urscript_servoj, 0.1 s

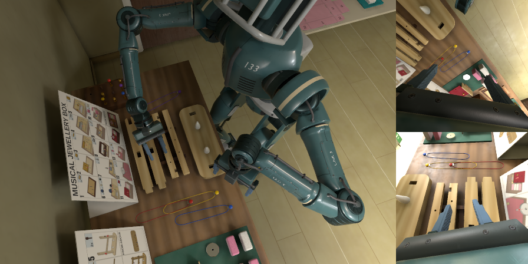R joints 93 29 -122 95 128 -21 124, 473 3 80, 8 68 -73, 100 -2 8, 49. L joints 69 71 -51 135 91 -107 81, 335 282 244, 13 5 -99, -35 94 0, 110. Torso joints 365. Base. Camera 547 435 1097, -23 -38 -90, -84 54 -2
servoj([1.6277, 0.5016, -2.1366, 1.6498, 2.2325, -0.3749, 2.1605]) # right
rq_move(141) # right
servoj([1.2080, 1.2367, -0.8839, 2.3576, 1.5848, -1.8753, 1.4173]) # left
rq_move(0) # left
set_torso([0.365])
set_base([0.000, 0.000, 0.0000])

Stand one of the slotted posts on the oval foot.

servoj([1.6092, 0.4596, -2.1872, 1.6021, 2.2637, -0.2409, 2.3199]) # right
set_base([0.000, 0.000, -0.0003])
